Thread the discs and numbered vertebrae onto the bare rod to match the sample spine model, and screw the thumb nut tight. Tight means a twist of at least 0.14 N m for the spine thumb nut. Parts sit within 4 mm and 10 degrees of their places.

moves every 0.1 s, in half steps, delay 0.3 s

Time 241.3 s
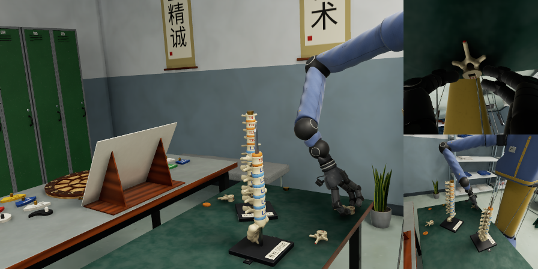C510 R636646584539588474572488569044t500466658i515533661m485532660e640511689

hold
Rt500501500i500495499m500496500
Rt500509500i500488499m500488500
Rt500507500
Ri500495500m500495500
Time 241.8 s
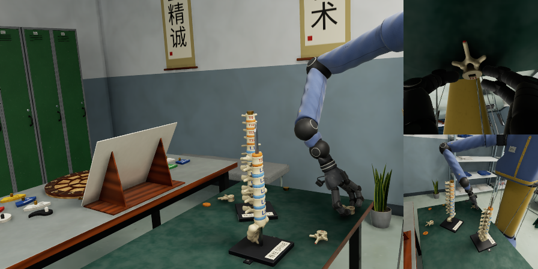C510 R636646584539588474572488569044t500466658i515532661m485532660e641512689

Rt500499499i500499499
Rt500501498i500497498m500501499
Rt500503498i500496498m500499499
Rt500505498i500495498m500498498
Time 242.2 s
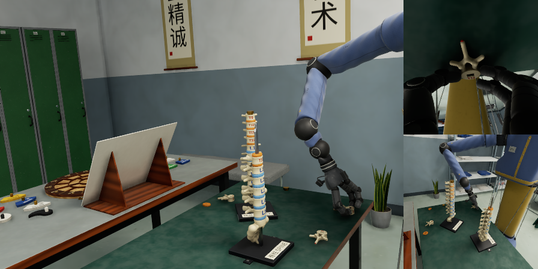C510 R636646584539588474572488569032t500470659i515526661m485523660e641512689

Rt500506498i500494498m500497499
hold
Rt500505499m500498500
hold
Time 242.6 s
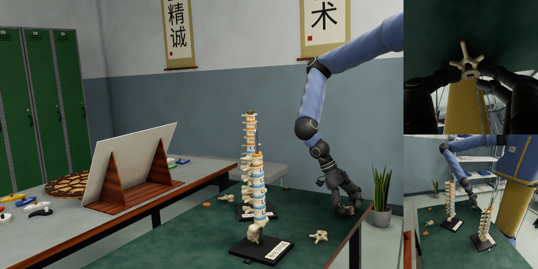C510 R636646584539588474572488569030t500471658i515526660m485521658e641512689

Ri500493498
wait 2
R500496500
R500494500
R501488498
